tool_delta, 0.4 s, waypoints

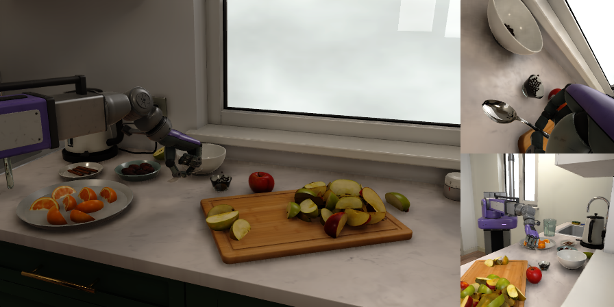R -106 400 1001, 21 95 -23, 72 1 69, 0, tips 18 38 103, 20 56 103, 7 32 70, -8 28 64, -17 31 57. Camera 470, 0 32 95, 100 0 0

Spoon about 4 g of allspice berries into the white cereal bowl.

R471551475502458512500t500503498i501496498m500500501r499500498l501500501
